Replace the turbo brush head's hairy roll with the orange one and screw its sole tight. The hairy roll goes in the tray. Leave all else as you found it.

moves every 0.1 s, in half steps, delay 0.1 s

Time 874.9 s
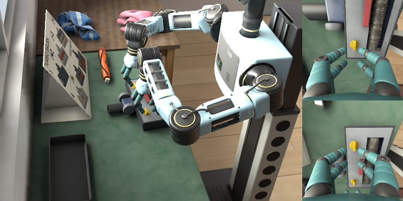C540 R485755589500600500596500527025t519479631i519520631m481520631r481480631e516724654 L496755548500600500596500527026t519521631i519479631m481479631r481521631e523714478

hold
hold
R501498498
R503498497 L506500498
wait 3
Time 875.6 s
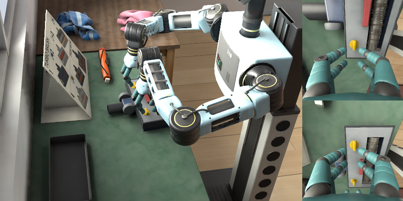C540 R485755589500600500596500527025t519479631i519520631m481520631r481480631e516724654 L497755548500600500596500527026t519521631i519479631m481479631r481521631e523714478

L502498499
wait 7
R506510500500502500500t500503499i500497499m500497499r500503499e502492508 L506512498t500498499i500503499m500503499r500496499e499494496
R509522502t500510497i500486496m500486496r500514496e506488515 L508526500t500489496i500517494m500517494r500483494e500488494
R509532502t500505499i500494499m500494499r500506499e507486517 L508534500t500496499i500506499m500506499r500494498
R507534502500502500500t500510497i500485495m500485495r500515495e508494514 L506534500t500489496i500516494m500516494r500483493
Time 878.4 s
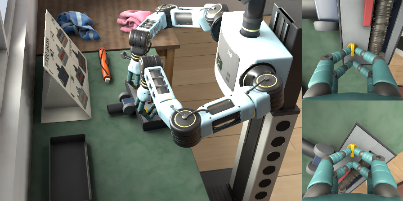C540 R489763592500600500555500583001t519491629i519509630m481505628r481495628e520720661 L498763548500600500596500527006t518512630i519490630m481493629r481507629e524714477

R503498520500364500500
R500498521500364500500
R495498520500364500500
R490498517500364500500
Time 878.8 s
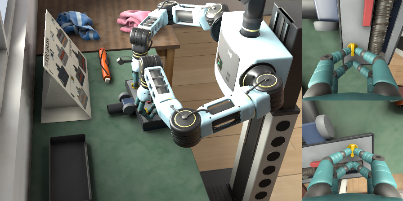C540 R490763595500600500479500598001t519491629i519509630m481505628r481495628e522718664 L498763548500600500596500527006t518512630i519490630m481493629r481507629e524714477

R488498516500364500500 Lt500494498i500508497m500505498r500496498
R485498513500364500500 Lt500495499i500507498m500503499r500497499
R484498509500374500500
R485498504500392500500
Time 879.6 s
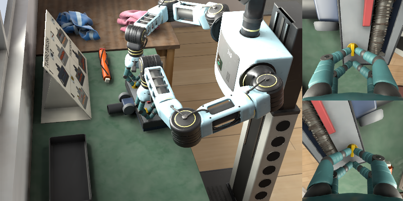C540 R485762599500600500400500504004t519490630i519510630m481506629r481494629e522715665 L498763548500600500596500527006t518512631i519490630m481493629r481507629e524714477

R513476496500576500500t500496500i500504500m500504500r500496500
R518476491500610500500t500497500
R520484488500634500500t500497500i500504500m500506501r500494501
R520492484502644499500t500497501i500503501m500506502r500494502
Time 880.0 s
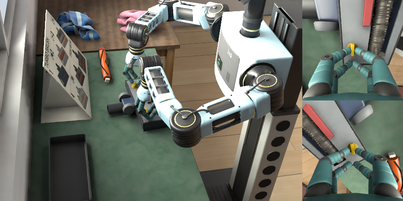C540 R487759598500600500408500539011t519486630i519514630m481510629r481490629e522715666 L498763548500600500596500527006t518512631i519490630m481493629r481507629e524714477

R517496481502648499500i500503501m500506502r500494502
R512498478500648500500t500498501
R506500476500650500500m500503501r500497501
R501500475500650500500
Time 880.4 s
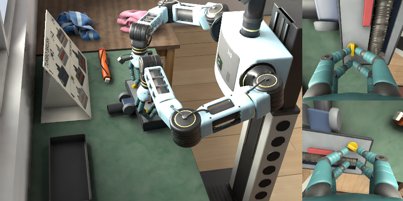C540 R490758595500600500479500598018t519483631i519517631m481516631r481484631e521717663 L498763548500600500596500527006t518512631i519490631m481493629r481507629e524714477

R495502476502650499500e484512480
R492504477502648499500e483510478
R488510480502648501500
R485518483501648502500
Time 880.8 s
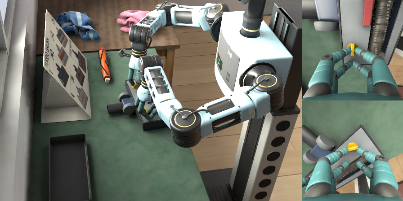C540 R489759591501600500562500579018t519483631i519517631m481517631r481483631e518719660 L498763548500600500596500527006t518512631i519490631m481493629r481507629e524714477

R484520488501638502500t499505500i500495500m500495500r500505500
R483516492500620500500
R488508495500588500500i500495500m500495500r500505500
R495504497500550500500t500505500i500495500m500495500r500505500
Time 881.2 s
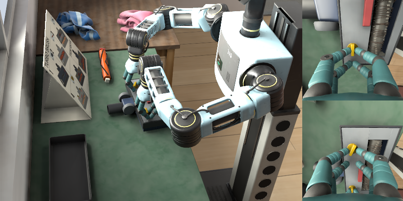C540 R486762589500600500599500513011t518487631i519514631m481514631r481486631e517722657 L498763548500600500596500527006t518512631i519490631m481493629r481507629e524714477

Rt500507498i500489496m500489496r500511496
Rt500509496i500486494m500486494r500514494
Rt500505497i500492496m500494497r500506497
Ri500494497m500498499
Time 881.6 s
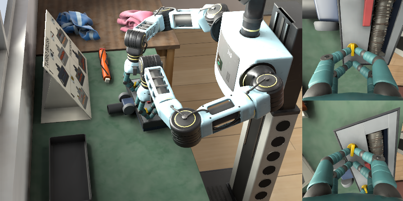C540 R485762589500600500600500498004t518489631i519510630m481506629r481494629e517723657 L498763548500600500596500527006t518512631i519490631m481493629r481507629e524714477

Rm500497499
Rt500506499i500492497m500495498r500505498
R502498499500488500500t500506498i500491496m500494497r500506497 L504502499500484500500
R506498500500466500500t500507498i500490496m500493497r500508497 L507502502500458500500
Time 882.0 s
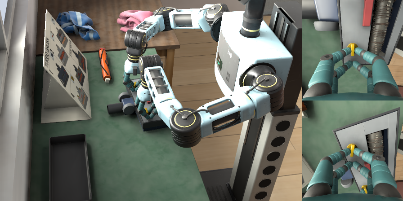C540 R485762589500600500600500498004t518489630i519510630m481506629r481493629e517723657 L498763548500600500596500527006t518512631i519490631m481493629r481507629e524714477

R511500501500436500500t500508497i500487495m500491496r500509496 L512502505498426501500
R516500504500410500500t500509496i500486493m500490495r500510495 L515502508498394501500
R519498507500392500500t500510496i500484493m500489495r500511495 L516502512498374501500
R517498510500384500500i500483492m500488494r500512494 L513502517500364500500
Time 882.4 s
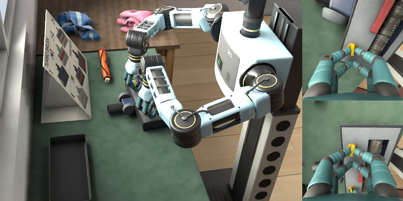C540 R487762590500600500590500543003t518490630i519509630m481506629r481494629e518721658 L500763550500600500569500573006t518512631i519490631m481493629r481507629e524716478

R516498512500382500500t500511495i500482491m500486493r500513493 L510502520500360500500
R515498515500382500500t500512494i500481490m500485492r500515492 L506502521500360500500
R511498516500382500500t500513494m500484491 L502502520498360501500e494502523
R507498517500382500500i500479489m500483491r500517491 L497502519498360501500e493498521
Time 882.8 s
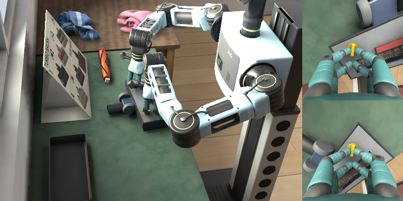C540 R490762592500600500542500591002t518490630i519509630m481505629r481494629e520719661 L501763553500600500495500600005t518511631i519490630m481493629r481507629e524719481

R505498517500380500500t500514494i500478488m500482490r500518490 L493502521500360500500t500495498i500508497m500505498r500495498
R501498518500380500500 L490502517500360500500i500509496m500506497r500494497
R499498517500380500500m500483490 L485502515500358500500t500494498i500511496m500508497r500492497e495500520
R494498516499382498500 L482502511500358500500t501493497i500512495m500509496r500491496e494494516
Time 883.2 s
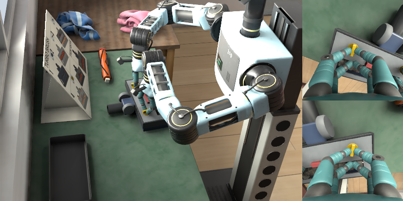C540 R490762595500600500482500598002t518490630i519509630m481505629r481495629e521717663 L500763556500600500431500572004t518511630i519491630m481494629r481506629e523719484

R492498515499382498500t500513494i500480489m500484491r500516491 L481502507500360500500t501492497i500513495m500510496r500490496
R489498513500382500500i500480490m500485492 L480502502502360499500t501491497i500515494m500511495r500489495
R488500510500388500500t500512495i500481490r500515492 L481502497502370499500t500491496i500516493m500512494r500488494
R489500505500404500500 L482502495500386500500t500490495i500517491m500513493r500487493
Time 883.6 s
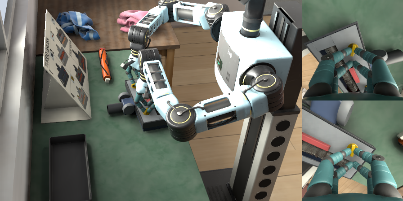C540 R488762598500600500418500558002t519490630i519509630m481505629r481495629e522715666 L496763558500600500400500490003t518510630i519491631m481494629r481506629e522719487

R492500502500430500500t500506498i500490496m500492497r500508497 L488502493500418500500t500495498i500509496m500507497r500493497e501502502
Rt500500499i500499500m500500499r500501500 L495502495501454502500t501500500i500499500m500499500r500501500e498494501
R503494497500500500500t500498500i500502500m500502500r500498500 L501496496501496502500t500503500i500497500m500498500r500502500
R509484495500538500500t500496500i500504500m500504500r500496500 L506486500501536502500t500505500i500496500m500496500r500504500
